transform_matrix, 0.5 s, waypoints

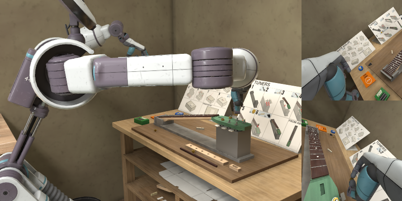R 820 -119 171, 1 -1 -100, 58 81 0, 0, tips 24 42 133, 27 70 136, 9 54 82. L 561 517 351, 1 0 -100, -100 0 -1, 42, tips 22 -16 147, 21 -101 148, 9 -55 93. Base. Camera -19 -1274 566, 33 92 -23, 94 -35 -4
right matrix: -0.814 0.581 0.010 0.820 0.581 0.814 -0.006 -0.119 -0.012 0.001 -1.000 0.171; gripper: 0.000; thumb: 0.024 0.042 0.133; index: 0.027 0.070 0.136; middle: 0.009 0.054 0.082
left matrix: 0.001 -1.000 0.006 0.561 -1.000 -0.001 -0.004 0.517 0.004 -0.006 -1.000 0.351; gripper: 0.042; thumb: 0.022 -0.016 0.147; index: 0.021 -0.101 0.148; middle: 0.009 -0.055 0.093
base: 0.000 0.000 0.000

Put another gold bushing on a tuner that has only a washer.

right matrix: -0.952 0.307 -0.007 0.770 0.307 0.952 -0.003 -0.192 0.005 -0.005 -1.000 0.201; thumb: 0.025 0.046 0.131; index: 0.028 0.066 0.134
left matrix: 0.001 -1.000 0.005 0.562 -1.000 -0.001 -0.003 0.517 0.003 -0.005 -1.000 0.351; thumb: 0.021 -0.016 0.147; middle: 0.009 -0.055 0.092
